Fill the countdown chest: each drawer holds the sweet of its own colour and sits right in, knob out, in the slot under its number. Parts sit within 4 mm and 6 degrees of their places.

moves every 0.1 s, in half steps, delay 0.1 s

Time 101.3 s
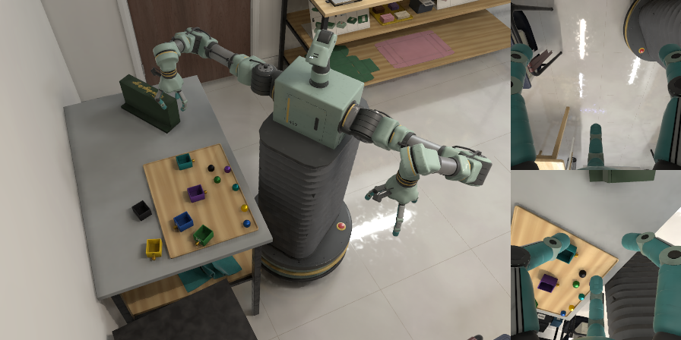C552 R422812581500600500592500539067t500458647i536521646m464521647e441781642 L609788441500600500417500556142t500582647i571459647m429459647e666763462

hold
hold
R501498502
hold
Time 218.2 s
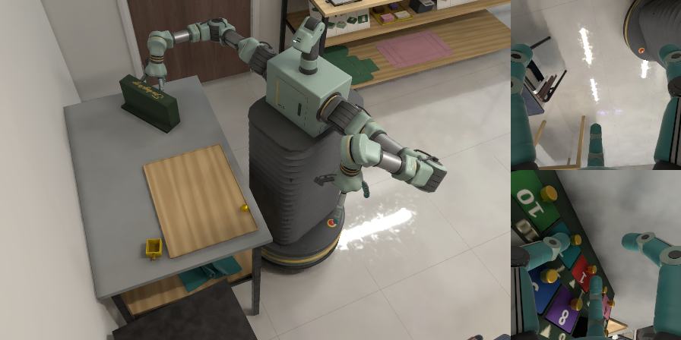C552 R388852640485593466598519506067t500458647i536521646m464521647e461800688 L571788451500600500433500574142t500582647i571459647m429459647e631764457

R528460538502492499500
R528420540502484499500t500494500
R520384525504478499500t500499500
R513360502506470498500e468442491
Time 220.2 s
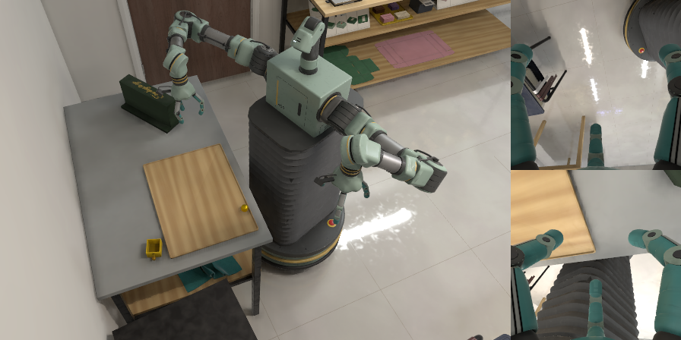C552 R439824572510599488535507593083t500450647i543525647m457525647e428769649 L571788450500600500433500574142t500582647i571459647m429459647e632764457

R575536380506448507500
R575536380504448507500
R575536380504448507500
R575536380502448508500
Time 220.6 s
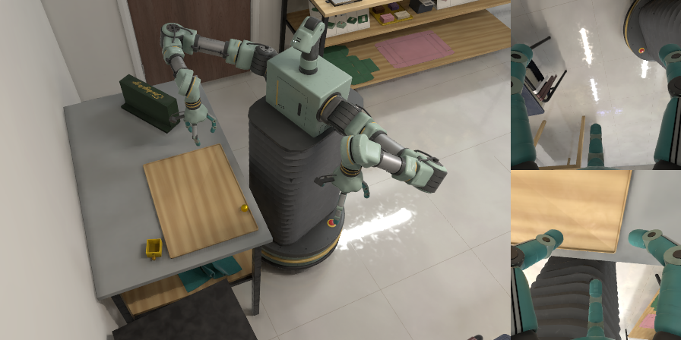C552 R452830550508600496502504600083t500450647i543525647m457525647e421765618 L571788450500600500433500574142t500582647i571459647m429459647e632764457

R575536380502450508500
R576536382500450508500
R576536384501448510500
R576534384501448510500
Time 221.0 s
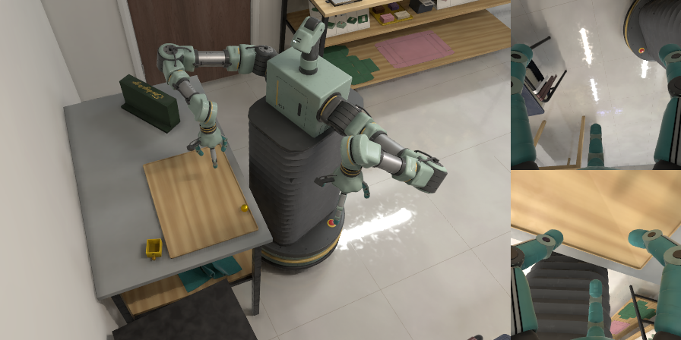C552 R466837528503600500470501595083t500450647i543525647m457525647e425766586 L571788450500600500433500574142t500582647i571459647m429459647e632764457

R576536384501448510500
R574536384498450509500
R574536384496450509500
R572536389496450509500
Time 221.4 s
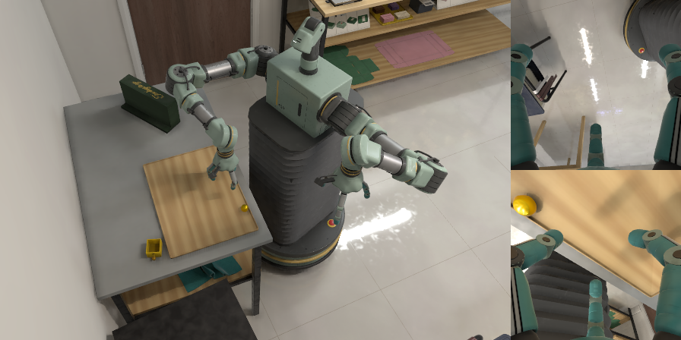C552 R478844509498600501445498583083t500450647i543525647m457525647e435767565 L571788450500600500433500574142t500582647i571459647m429459647e632764457

R568536397496454509500
R553536418496462507500
R539534443495474506500
R519524472497486503500
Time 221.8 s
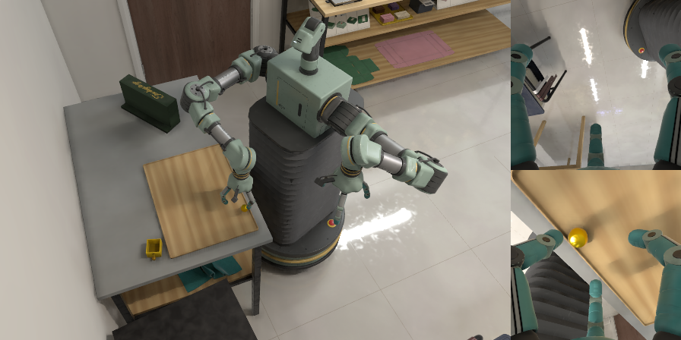C552 R490852490492600498423495564083t500450647i543525647m457525647e452772544 L571788450500600500433500574142t500582647i571459647m429459647e632764457

R507510490
hold
hold
hold
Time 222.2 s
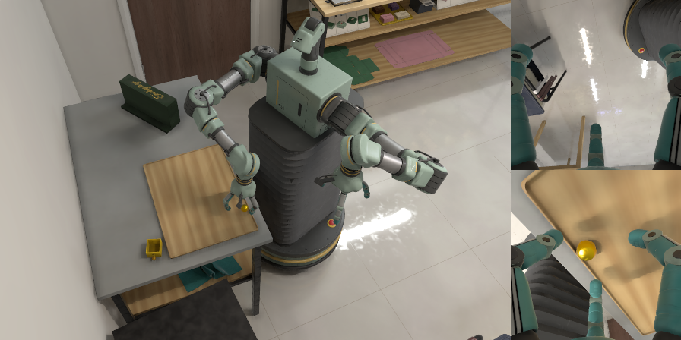C552 R491853488492600497422495562083t500450647i543525647m457525647e454773543 L571788450500600500433500574142t500582647i571459647m429459647e631763457

hold
hold
R499498504
R498498507
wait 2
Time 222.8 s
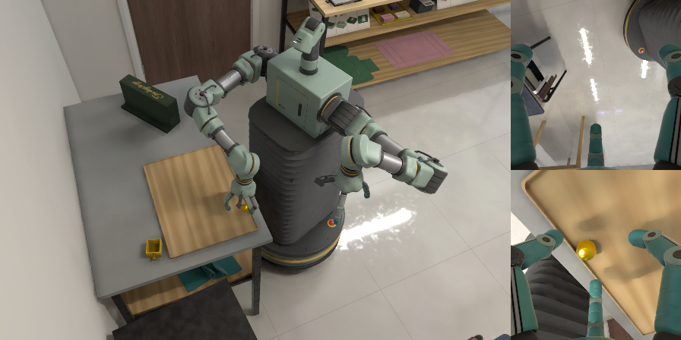C552 R490853489492600497422495562083t500450647i543525647m457525647e453773543 L571788450500600500433500574142t500582647i571459647m429459647e632764457

hold
R501512502t500504500i497498500m504498500
R502526501t500512500i490494500m510494500
R502532501t500512500m510494500
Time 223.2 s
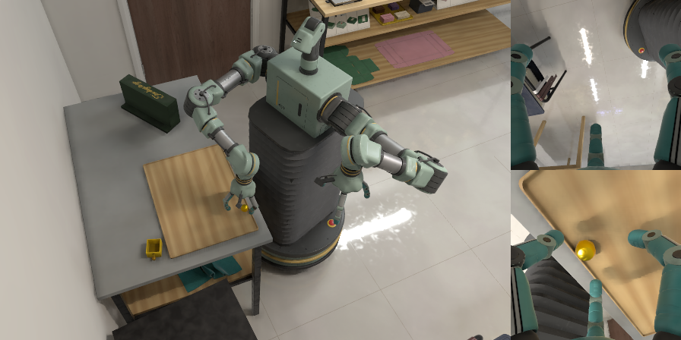C552 R490855489492600497422495562079t500453647i541524647m459524647e453773543 L571788450500600500433500574142t500582647i571459647m429459647e632764457

R501526502t500512500i489494500m511494500
R499516502t500513500i489494500m511494500
Rt500513500i488493500m511494500
R501500502t500513500i488493500m511494500
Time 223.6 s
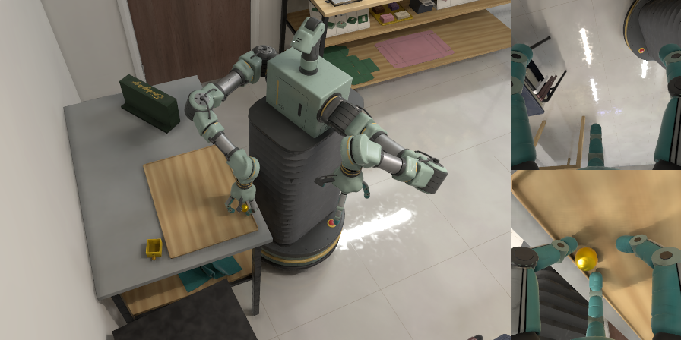C552 R490859489492600497422495562047t500470647i528516647m472516647e454777542 L571788450500600500433500574142t500582647i571459647m429459647e632764457

Rt500513500i488493500m511494500
Rt500506499i494496499m510494499
R499492502t500499499i494496499m500499499
R494474508500498500500t500505497i496498497m506494496
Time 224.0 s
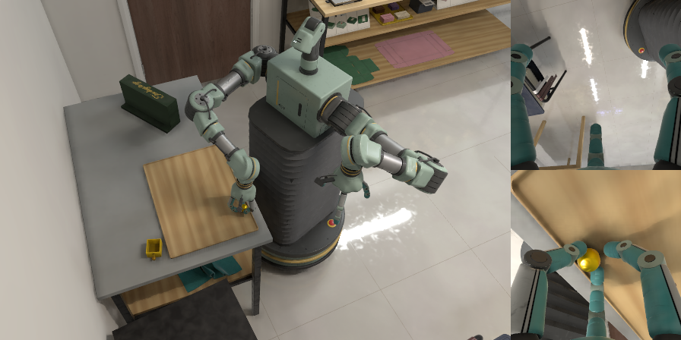C552 R491859489492600497422495562027t500478648i516509647m480514648e454777542 L571788450500600500433500574142t500582647i571459647m429459647e632764457

R484454517498496501500t500510496i494496496m507492495
R460438541498492499500
R434434565499486498500t500508498m507492497
R411438587502482499500i499500500
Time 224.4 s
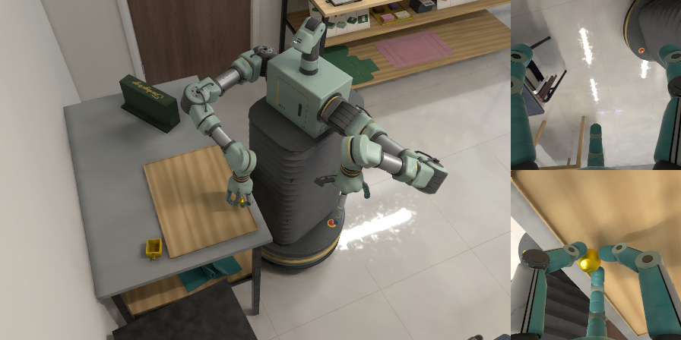C552 R484850494492600496419496559022t500480647i511506643m481514647e447770550 L571788450500600501433499574142t500582647i571459647m429459647e632763457

R403444595502480499500
R400450598502480499500
R400452598502482499500
R400452598502482499500
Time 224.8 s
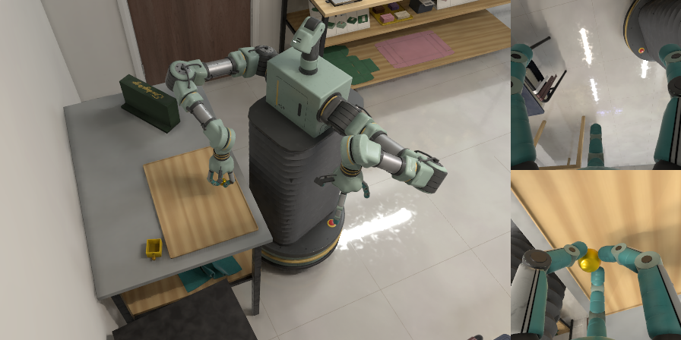C552 R466841511493600496412496548022t500480647i510506644m480514647e433761570 L571788450500600500433500574142t500582647i571459647m429459647e632764457

R401450596500480500500
R401450596500480500500m507490496
R399452596502480499500
R400452598502480499500
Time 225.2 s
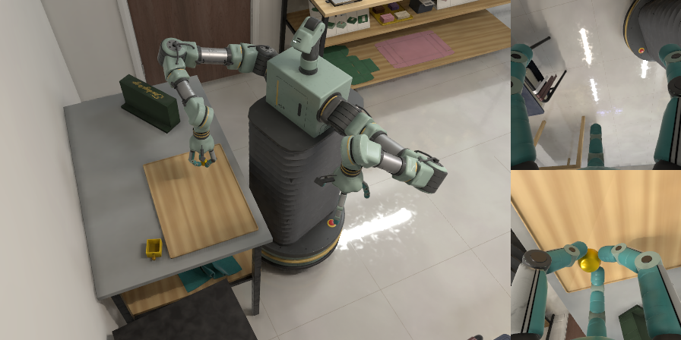C552 R448832528494600495407497537022t500480647i510506644m480514647e426755595 L571788450500600500433500574142t500582647i571459647m429459647e632764457

R400452598502480499500
R401452596500480500500
R399452596502480499500
R399452596502480499500
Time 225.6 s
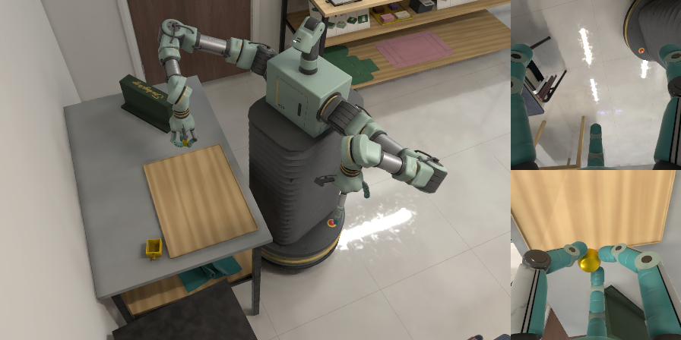C552 R429824545495600494403497525022t500480647i510506644m480514647e425753618 L571788450500600500433500574142t500582647i571459647m429459647e632764457

R401452596502480501500
R408456590501482502500
R419460580501484502500
R437468562502486499500
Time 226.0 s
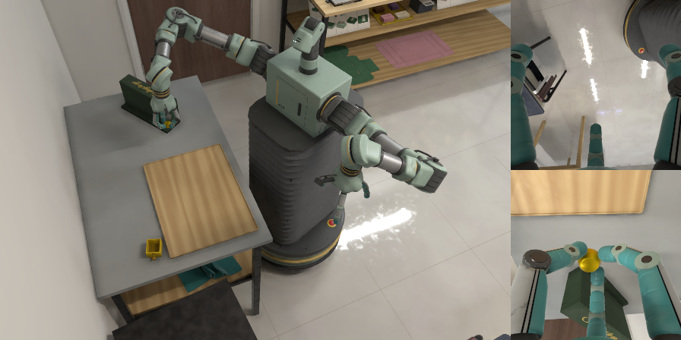C552 R412816562496600494401497514022t500480647i510506644m480514647e427752634 L571788450500600500433500574142t500582647i571459647m429459647e632764457

R455476545502490499500
R476486524
R491494511501498502500
hold
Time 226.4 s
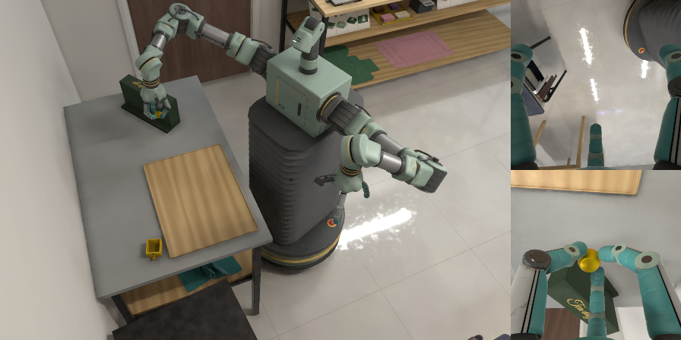C552 R406814567497600494400497509022t500480647i510506644m480514647e429752638 L571788450500600500433500574142t500582647i571459647m429459647e632764457

Rt500507497m506490496
R502496501
hold
hold
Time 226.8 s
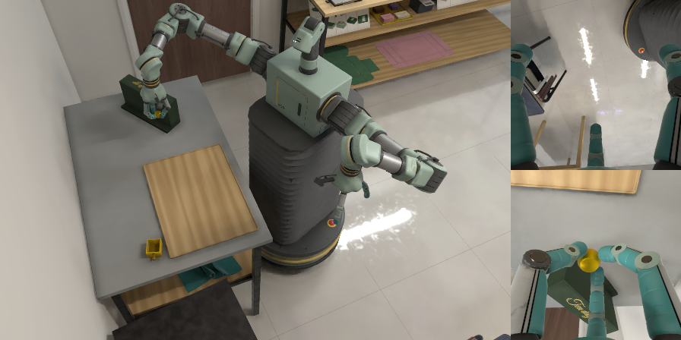C552 R406813567496600494400497509022t500480647i510506644m480514647e429752638 L571788450500600500433500574142t500582647i571459647m429459647e632764457

hold
R502498501
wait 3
B502503502
B509513510
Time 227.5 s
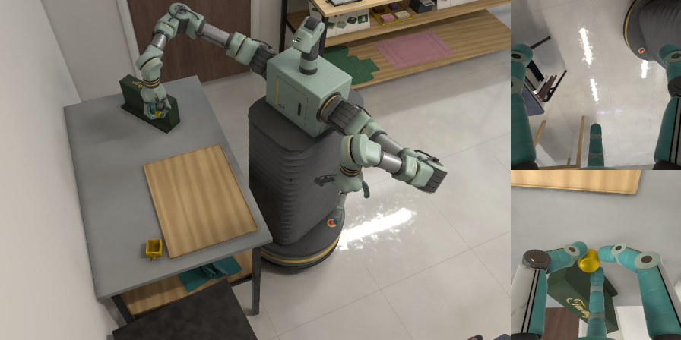C552 R406813567496600494400497509022t500480647i510506644m480514647e429752638 L571788450500600500433500574142t500582647i571459647m429459647e632764457

R501496498 B517526520
B524538528
B528544532
B529546533
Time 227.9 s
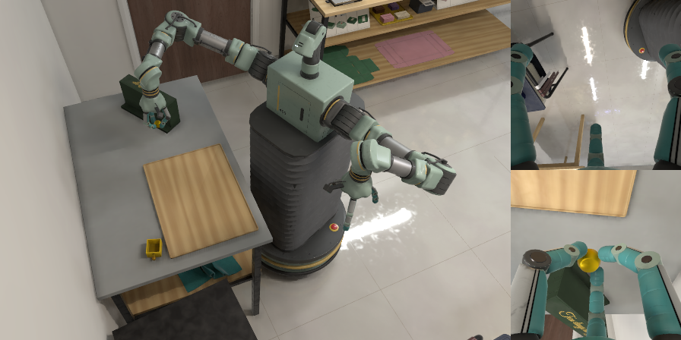C552 R409814543497600494400497503022t500480647i510506644m480514647e427752610 L581788438500600500428500570142t500582647i571459647m429459647e644764446

B526541530
B520531524
B512518514
B506509507
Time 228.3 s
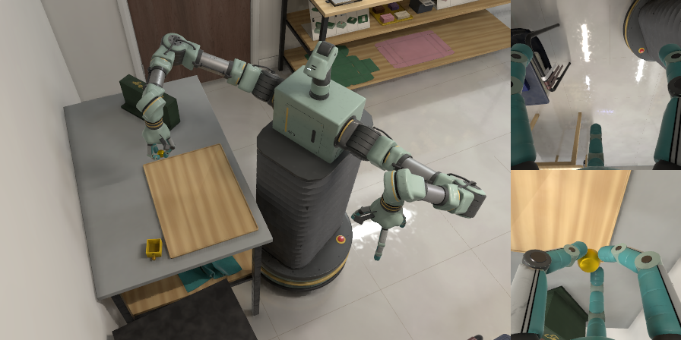C552 R417813511497600495400496494022t500480647i510506644m480514647e429752586 L597789420499600501423499564142t500582647i571459647m429459647e656764437

B509510509
B519521518
B529532527
B535540533
